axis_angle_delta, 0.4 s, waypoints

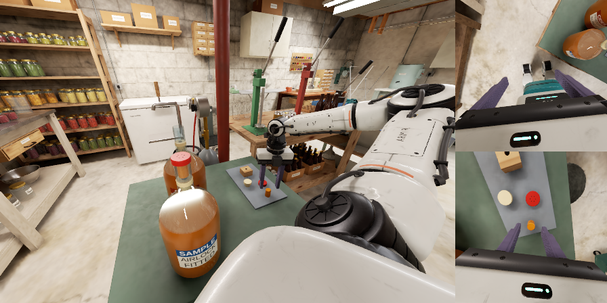R 220 -601 70, 0 0 -100, -86 -51 0, 56. L 301 52 422, 0 0 -100, 0 -100 0, 128. Base. Head -59 28. Camera 116 -78 497, 45 -76 -47, -86 -51 0

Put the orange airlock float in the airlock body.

right position: 0.0 0.0 -1.7
left position: 0.0 0.0 0.0
base: 0.0 0.0 0.0
